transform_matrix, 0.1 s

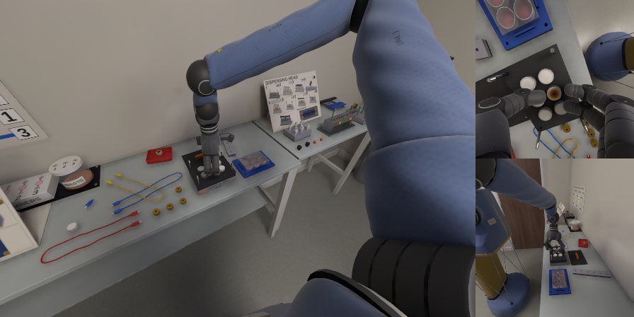R 642 -150 87, -1 0 -100, -93 36 1, 29, tips 0 -26 158, 15 25 160, -15 25 160. Base. Camera 134 -38 590, 69 -29 -66, -39 -92 0
matrix: -0.356 -0.934 -0.008 0.642 -0.934 0.356 -0.003 -0.150 0.005 0.006 -1.000 0.087; gripper: 0.029; thumb: 0.000 -0.026 0.158; index: 0.015 0.025 0.160; middle: -0.015 0.025 0.160
base: 0.000 0.000 0.000

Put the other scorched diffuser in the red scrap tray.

matrix: -0.360 -0.933 -0.006 0.642 -0.933 0.360 0.000 -0.150 0.002 0.005 -1.000 0.083; index: 0.015 0.025 0.159
